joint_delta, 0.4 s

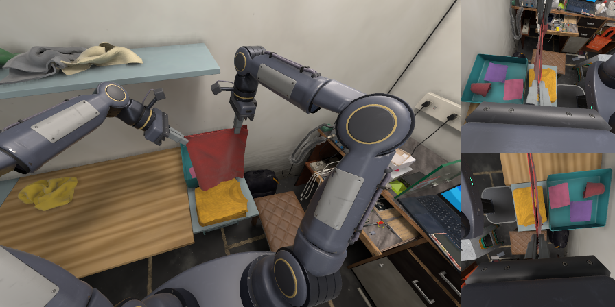R joints 4 24 25 71 -21 90 111, 495 -174 1192, 1 15 -99, 100 0 1, 3. L joints 8 30 37 79 1 67 -66, 496 13 1186, 0 -65 -76, -100 0 1, 2. Torso joints 557. Base. Camera 50 -22 1571, 65 -19 -73, -28 -96 0

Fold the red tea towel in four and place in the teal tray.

R504492498510482433488497 L500504502496480449463500 B500500500
